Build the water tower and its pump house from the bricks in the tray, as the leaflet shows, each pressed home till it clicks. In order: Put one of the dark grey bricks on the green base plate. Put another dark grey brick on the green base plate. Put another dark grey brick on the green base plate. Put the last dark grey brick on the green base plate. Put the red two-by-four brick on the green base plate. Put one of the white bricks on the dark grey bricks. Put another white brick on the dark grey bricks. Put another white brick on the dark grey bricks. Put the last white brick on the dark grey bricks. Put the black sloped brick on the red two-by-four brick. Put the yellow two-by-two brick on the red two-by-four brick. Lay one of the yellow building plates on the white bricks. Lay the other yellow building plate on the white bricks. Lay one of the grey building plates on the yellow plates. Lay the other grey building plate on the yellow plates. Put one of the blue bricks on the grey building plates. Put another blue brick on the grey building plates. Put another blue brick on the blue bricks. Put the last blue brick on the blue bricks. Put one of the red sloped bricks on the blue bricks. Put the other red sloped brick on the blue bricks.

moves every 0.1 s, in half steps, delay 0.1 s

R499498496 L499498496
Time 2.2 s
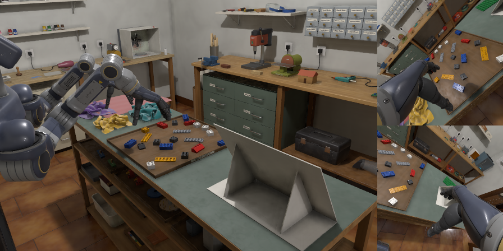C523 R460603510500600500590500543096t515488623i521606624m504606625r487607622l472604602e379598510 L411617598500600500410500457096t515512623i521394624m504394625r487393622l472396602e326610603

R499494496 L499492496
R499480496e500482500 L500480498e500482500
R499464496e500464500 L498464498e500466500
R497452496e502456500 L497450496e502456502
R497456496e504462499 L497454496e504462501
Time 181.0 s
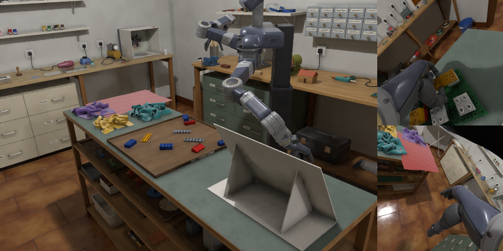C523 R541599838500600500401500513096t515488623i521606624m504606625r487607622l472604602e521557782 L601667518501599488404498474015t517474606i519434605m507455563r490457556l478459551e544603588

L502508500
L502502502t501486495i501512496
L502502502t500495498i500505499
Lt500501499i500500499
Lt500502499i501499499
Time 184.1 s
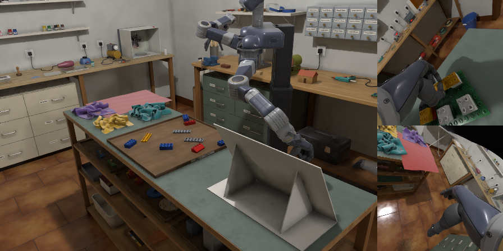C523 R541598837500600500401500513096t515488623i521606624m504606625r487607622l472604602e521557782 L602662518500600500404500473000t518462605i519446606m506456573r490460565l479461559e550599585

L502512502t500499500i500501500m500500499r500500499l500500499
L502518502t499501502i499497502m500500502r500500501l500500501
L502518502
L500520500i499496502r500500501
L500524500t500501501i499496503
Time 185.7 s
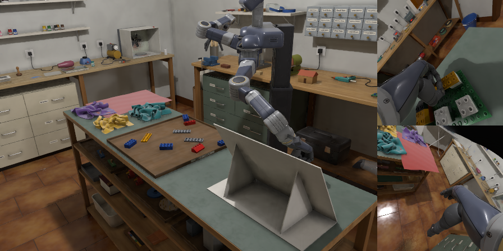C523 R541599837500600500401500513096t515488623i521606624m504606625r487607622l472604602e521557782 L602664518501600499404500473000t518459604i519447604m506456570r490460562l479461556e550600585

L480452512502508500500t500507502i499493502l500500503
L453454531500522500500t499514501i498487501m500500502r500500502e413478533
L426466551500534500500t499514501i498486500m500499501l500500501
L406482564500546500500t499509499
L397494568500554500500t499505500e379498606
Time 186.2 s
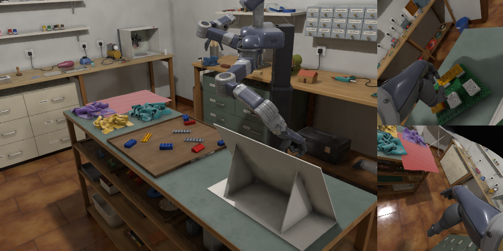C523 R541598837500600500401500513096t515488623i521606624m504606625r487607622l472604602e521557782 L589655526500600500400500493017t517475606i517430607m507457574r490460566l479461559e525597598

L397500568502560500500e395492615
L399500568502560500500e413492622
L403498567500560500500e431490621
L404498565500562500500e445482620
L406500560502562500500e460476611
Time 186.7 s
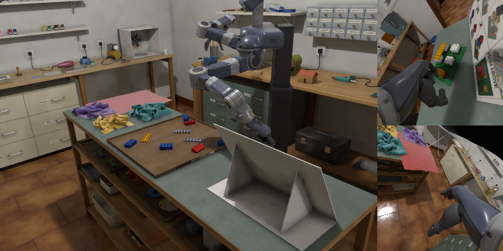C523 R541598837500600500401500513096t515488623i521606624m504606625r487607622l472604602e521556782 L561655544500600499412500548022t516478606i517427607m506456574r490460566l479461559e503594631

L409500560502560500500e471468605
L411500557500560500500e482466597
L413500557500562502500e489462592
L413500555502562500500e497460580
L415500555502562500500e501464573
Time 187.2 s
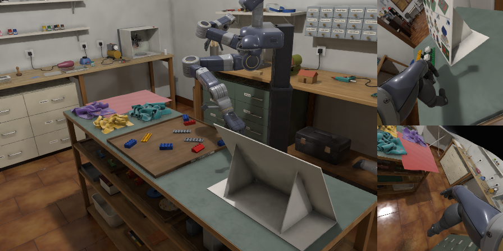C523 R541599837500600500401500513096t515488623i521606624m504606625r487607622l472604602e521557782 L536655560500600500453500588022t516478606i517427607m506456574r490460566l479461559e499584656

L415500555500562500500e507470568
L415500555500560502500
L415500555502560500500
L415500555502562500500
L414500553500562502500
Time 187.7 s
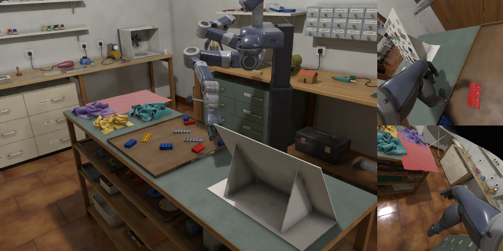C523 R541599837500600500401500513096t515488623i521606624m504606625r487607622l472604602e521557782 L509655577501600500514500599022t516478606i517427607m506456574r490460566l479461559e501581674

L414500553500562502500e512514543
L414500553500562500500e510510533
L413500555500562500500e509512527
L411500557502562502500e510516522
L409500558502562502500e505510513
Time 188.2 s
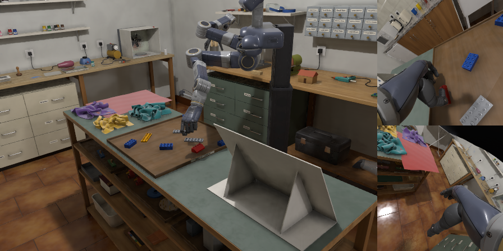C523 R541599837500600500401500513096t515488623i521606624m504606625r487607622l472604602e521557782 L487655590501600500562500578022t516478606i517427607m506456574r490460566l479461559e504585683

Re500498498 L407500556500562500500e503508506
L405500558500562500500e502512502
Re498496498 L402498561500560502500e499506494
L400504564502560502500e493504485
L396502564502560502500e492510481
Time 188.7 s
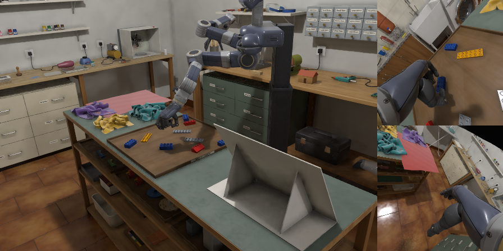C523 R541599837500600500401500513096t515488623i521606624m504606625r487607622l472604602e521557782 L461655607501600500595499531022t516478606i517427607m506456574r490460566l479461559e504586683

L396502564500556502500e492506477
L411516555500548502500
L431530543500538502500
L458534526500524502500
L482532512500514500500
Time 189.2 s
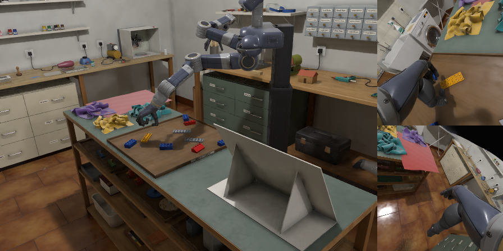C523 R541599837500600500401500513096t515488623i521606624m504606625r487607622l472604602e521556782 L436659622500600500599499486022t516478606i517427607m506456574r490460566l479461559e502591677

L496520503
hold
L502500498502500502500
hold
hold
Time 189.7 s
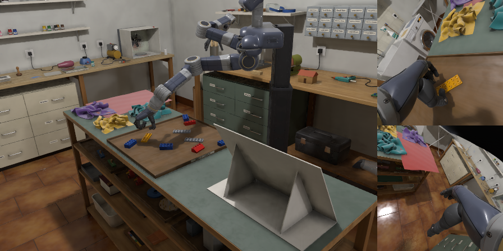C523 R541599837500600500401500513096t515488623i521606624m504606625r487607622l472604602e521556782 L435663623500600500598500481022t516478606i517427607m506456574r490460566l479461559e502593675

L502518500
L504536499e501514494
L504544497498498500500e500518492
L504544497
L504538497
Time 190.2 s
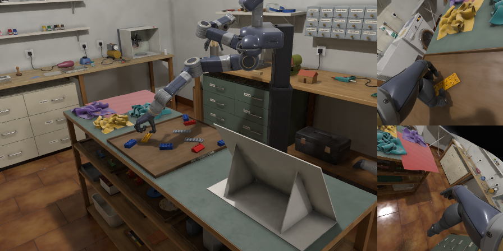C523 R541598837500600500401500513096t515488623i521606624m504606625r487607622l472604602e521556782 L435670623500600500598500482022t516478606i517427607m506456574r490460566l479461559e502596674

L502528498t501496500i501504500
L502514500t501495500
Li501505500
Li500504500
Lt500502500i500501500
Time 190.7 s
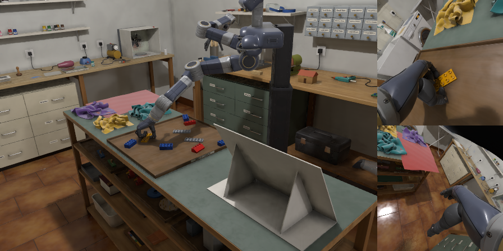C523 R541599837500600500401500513096t515488623i521606624m504606625r487607622l472604602e521556782 L435676623500600500598500482016t517475607i517432608m506456574r490460566l479461559e503599673

Lt500499499i500503499m500500498r500500498l500500499
Lt500495498i501505498m500500497r500500497l501500497
Lm500500497
L502498500t500493498i501507498m500500497r500500497l501499497
L502492500m500500497r500500497l501500498
L502480500m500500497l500500498
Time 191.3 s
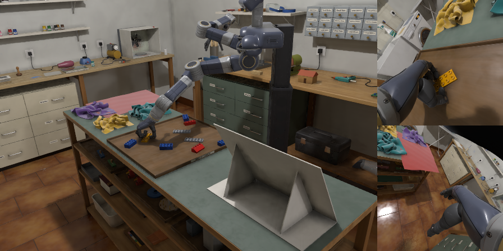C523 R541599837500600500401500513096t515488623i521606624m504606625r487607622l472604602e521556782 L435675623500600500598500482015t517475606i517432608m507456569r490460561l479460555e503599673

L502460500t501493498m500500497r500500497l500500498
L502438500500494500500m500500497l500500498e496464513
L506414497500480500500e502450530
L513398493500466500500m500500497r500499498l500499498e508444543
L538398475498454500500e513448546
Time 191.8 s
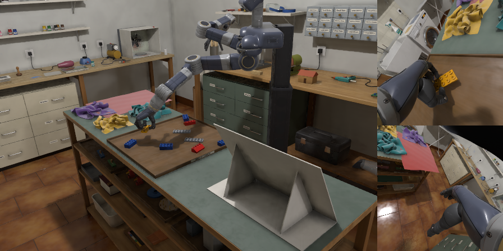C523 R541598837500600500401500513096t515488623i521606624m504606625r487607622l472604602e521556782 L436657622500600500600500496015t517475607i517433608m507456565r491460558l479460553e503588680

L565412455498446500500e517458546
Re500498498 L588446437498442498500m500499499r499499499l500499499e515474536
L600476426498442498500e510492521
L606496423498440500500e507504515
L604502424496438501500t500493497r500499499e504506509
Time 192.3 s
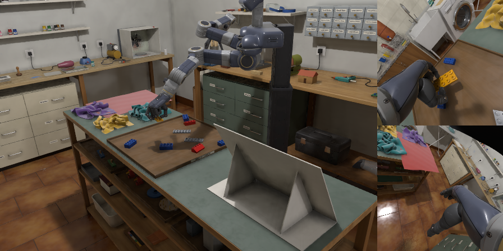C523 R541598837500600500401500513096t515488623i521606624m504606625r487607622l472604602e521556782 L459643606500600498588501548016t518475607i517433608m507455563r490459557l478459551e507582689

L600502426496438499500e501506504
L599500431496438499500e497508496
L597500431496438501500e494506489
L595502431496438503500e490506481
L593502432496440503500e487506476
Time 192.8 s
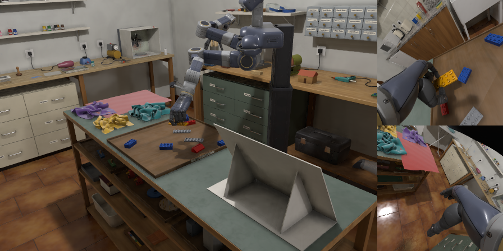C523 R541599837500600500401500513096t515488623i521606624m504606625r487607622l472604602e521556782 L485644587501600495546504589016t517475607i517432608m507455563r490458556l478459551e506583687

L593500434496440501500
L591500434496438501500
L591500434496438503500
L591500434496438503500e483524444
L589500434496438503500e484524438
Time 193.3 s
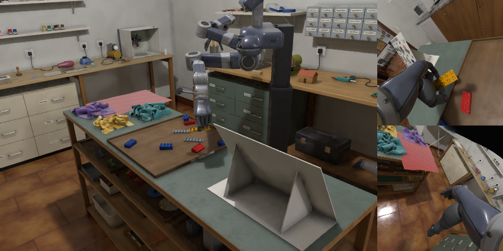C523 R541598837500600500401500513096t515488623i521606624m504606625r487607622l472604602e521556782 L510644569502600493490507599016t517475607i517432608m507455563r490458556l478459551e502587675

L591500434497438505500e485528434
L592500436495438505500e490530425
L592500436495440505500
L593500434497440505500
L595500431497438505500e507526397
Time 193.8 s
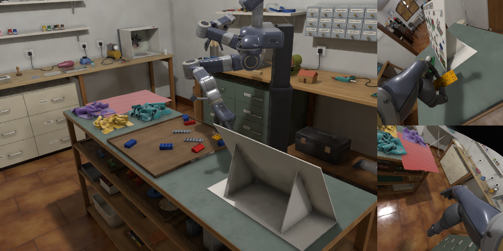C523 R541599837500600500401500513096t515488623i521606624m504606625r487607622l472604602e521556782 L534644551502600491437509577016t517475607i517432608m507455563r490458556l478459551e499595653

L597500431495438505500e516516389
L599500431495438505500e525510385
L601498430495440507500e538508379
L604498428493440507500e552504376
L606500425493440507500e568500375
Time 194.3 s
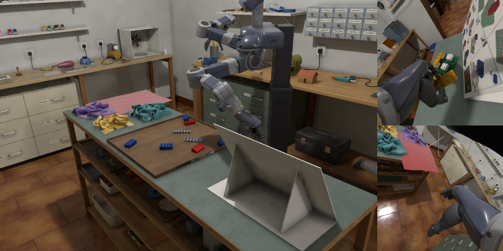C523 R541598837500600500401500513096t515488623i521606624m504606625r487607622l472604602e521556782 L561644532503599488405507529016t517475607i517432608m507455563r490458556l478459551e508597620

L606506425495442507500e587498376
L603518430495446507500e600496384
L585544443495452505500e600502406
L560564460495460505500e591518434
L531564480497472505500e566520461
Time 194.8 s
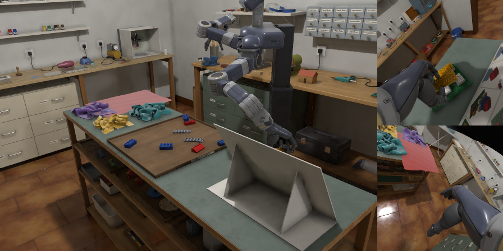C523 R541598837500600500401500513096t515488623i521606624m504606625r487607622l472604602e521556782 L585653515504599486402502481016t517475607i517432608m507455563r490458556l478459551e534598592

L511552494497482505500
L502532500
L502518500498498500500
L502508500
L502506502
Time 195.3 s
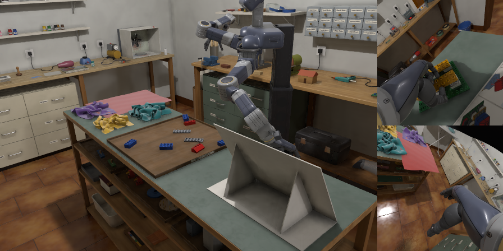C523 R541598837500600500401500513096t515488623i521606624m504606625r487607622l472604602e521556782 L586662514504599485404500473016t517475607i517432608m507455563r490458556l478459551e540601590

hold
L502500502
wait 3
L500506500507502503500
L498510500513502504500
L500510500
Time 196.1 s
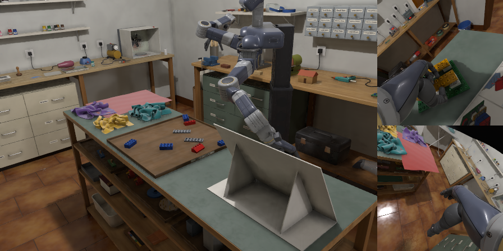C523 R541598837500600500401500513096t515488623i521606624m504606625r487607622l472604602e521556782 L586664514503599489404500474016t517475607i517432608m507455563r490458556l478459551e543601588

L502508500t499493498r500499500
L502508502
L500506502
hold
hold
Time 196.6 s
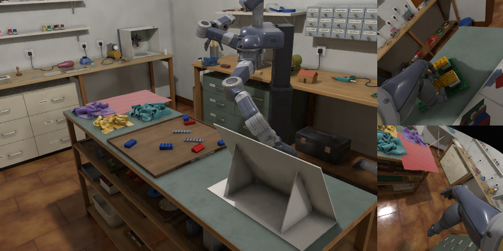C523 R541598837500600500401500513096t515488623i521606624m504606625r487607622l472604602e521556781 L586665513503600491404500474016t517475607i517432608m507455563r490457556l478459551e545602588

L502512502t499491497i502510496
L500518502t500485494i503515493m500500501l500500501
L500522502501502504500t501481492i504518490
L502524502499502506500i503518491m500500499
L502522502500500508500m500500499l500500499
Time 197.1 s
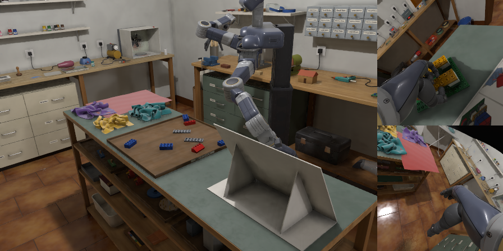C523 R541599837500600500401500513096t515488623i521606624m504606625r487607622l472604602e521556782 L586667514501599490403498474014t517474605i520434605m507455564r490457556l478459552e545603588

L500524502500502508500t501482494i500516494
hold
L500522502
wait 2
L502510502
L502502502t501486496i502512497
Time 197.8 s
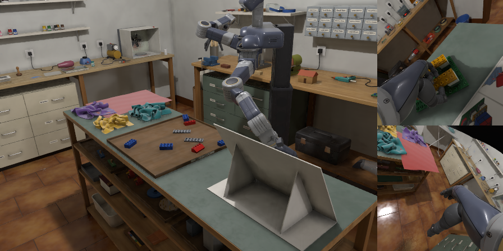C523 R541599838500600500401500513096t515488623i521606624m504606625r487607622l472604602e521556782 L586667513498599489403495475014t517474605i518434605m507455563r490457556l478459551e544602588

L502502502t501495499i501505499
Lt500501499i500500499
Lt500502499i500499499
hold
hold
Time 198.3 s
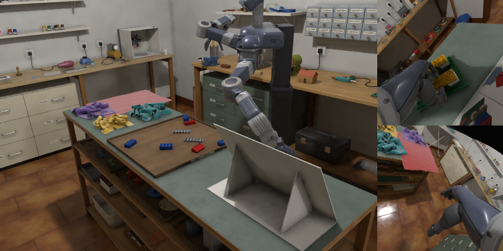C523 R541598837500600500401500513096t515488623i521606624m504606625r487607622l472604602e521556782 L586667514498599490403495475017t517476605i518432605m507455563r490457556l478459551e544602588

L502498502502498500500i500501500
L504478499512498498500
L506460499520498496500
L506466501516498497500t499499500
L504486501506500499500t499500500i500499501m500501505r500500503l500501501
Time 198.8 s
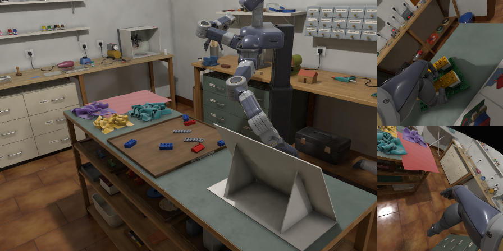C523 R541598837500600500401500513096t515488623i521606624m504606625r487607622l472604602e521556782 L587662514500600499404500473017t517476605i518433605m507455563r490457556l478459551e553599584

Lt500500501i499498502m500501506r500500504l501502505
Lt501497501i500501503m500501511r500503509l501502509
L500500502t501496501i500503502
Lt501495500i501504501r500502505
Lt500496500i500505500
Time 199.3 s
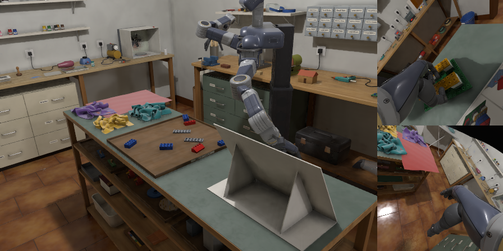C523 R541598837500600500401500513096t515488623i521606624m504606625r487607622l472604602e521556781 L587662514500600500404500473013t517473607i517434608m507457574r490460565l479461559e553599584

Lt500497500i500505500
Li500505500
Lt500498500i501505500
Lt500497500i500505500
Lt500497500i500503500
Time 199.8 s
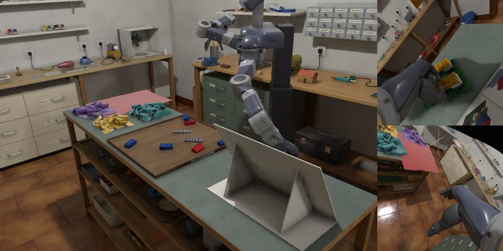C523 R541598837500600500401500513096t515488623i521606624m504606625r487607622l472604602e521556781 L587662514500600500404500473005t517469607i518441608m507457575r490460566l479461560e553599584

Lt500496500
hold
Lt500497500
Lt500501499i500502499
Lt501497497i501505497m500500498r500500499l500500498
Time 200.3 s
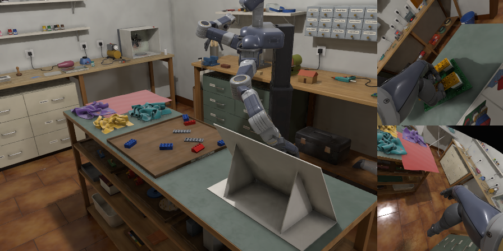C523 R541598837500600500401500513096t515488623i521606624m504606625r487607622l472604602e521556781 L587662514500600500404500473000t517464607i518443608m507457575r490460566l479461560e553599584

Lt500501499i500501499m499500500r500500501l501500500
L502506502t501497499i501503499m500500498r500500499l500500499
L502512502t500499502i500498502m500500501r500500501l500500501
L502516502t500499500i500501500r500499500
L502518502t499500501i499497501r500500501
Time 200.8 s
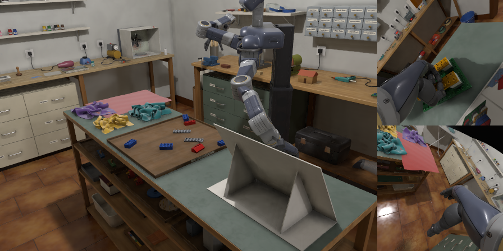C523 R541598837500600500401500513096t515488623i521606624m504606625r487607622l472604602e521556781 L587663514500600500404500473000t518462606i519447606m506457574r490460566l478461560e554599584

L500522502
L500526502i499496503
L500530502t500501502i499495504
L500528502t500501501i499498502r500500499
Lt501498500i500501501m500500497r500500497l501500498
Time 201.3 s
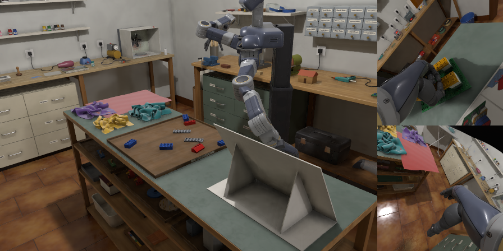C523 R541599838500600500401500513096t515488623i521606624m504606625r487607622l472604602e521556782 L587664514501600499404500473000t517461604i519446605m506457574r490460566l478461560e556600583

L500528502t501496499i500503500
Lt501495499i500504500m500500497r500500497l501500497
Lm500500497r500500497l501500497
L498524500i500502501m500500497r500500497
L500506502m500500497r500500497l500500498
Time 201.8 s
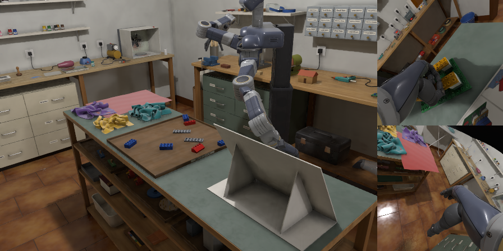C523 R541599838500600500401500513096t515488623i521606624m504606625r487607622l472604602e521556782 L587664514501600499404500473000t518460603i520448603m507457570r490460561l479461556e556600583

L500490502t500497500m500500497r500500497l500500498
L496486503i500502501m500500497l500500498
L491486508t499503502i499496503m499500506r500500505l500500504
L494496509t500503502
L499506506m500500506
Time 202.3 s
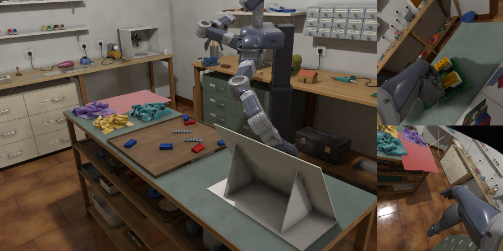C523 R541598837500600500401500513096t515488623i521606624m504606625r487607622l472604602e521556781 L586663515500600500404500473000t517461605i519445607m506457572r491461563l479461557e551600585

L502516502l500500502
L502520500m500500501r499500502
L502524500l500500501
L500530502
L500532502t500501502
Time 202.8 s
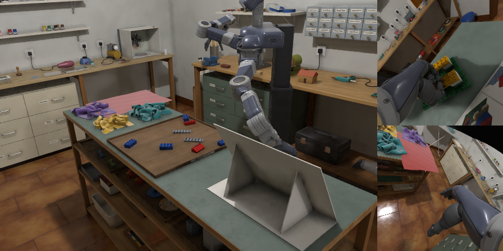C523 R541599838500600500401500513096t515488623i521606624m504606625r487607622l472604602e521556782 L586664515501600499404501473000t517461604i519445606m506457574r490460566l479461560e553601584

L500534502t500501503i499498503
Lt500502504i499498504
L498534500
Lt500502505i499497505
Lt500503505
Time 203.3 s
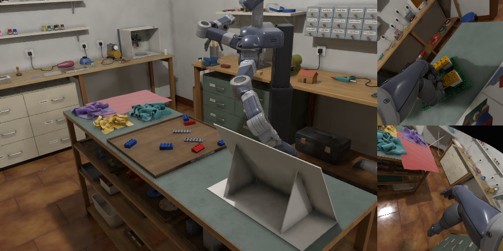C523 R541599838500600500401500513096t515488623i521606624m504606625r487607622l472604602e521556782 L586664515501600499404501473000t517461604i519445606m506457574r490460566l479461560e554601584

L498532500t500507506i498492506
L498514502t500508506i498491506e488498500
L498492502t500509506i498490506
L492472510502504502500t500509505i498491505
L483456519500508500500t501508502i499493502
